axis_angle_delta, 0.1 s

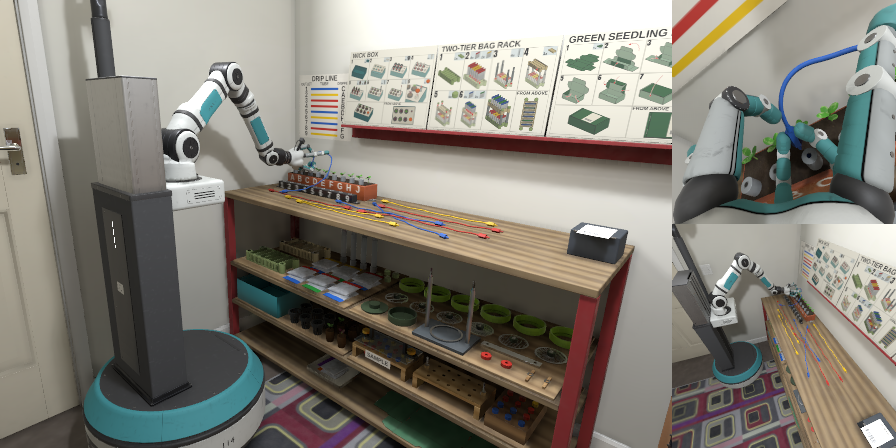R 817 144 918, 99 -10 -13, -14 -7 -99, 22, tips 0 -18 133, 110 -36 132, 12 16 133, -12 15 133, -113 -37 129. Base. Camera -622 -1312 1173, 71 65 -27, 68 -74 2

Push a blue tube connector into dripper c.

position: 0.0 0.0 -0.3; gripper: 0.7; thumb: 0.0 0.1 -0.1; index: 0.4 -0.1 -0.4; middle: -1.7 -0.3 -0.9; ring: 1.4 0.1 -0.5; little: 0.0 0.0 0.0
base: 0.0 0.0 0.0
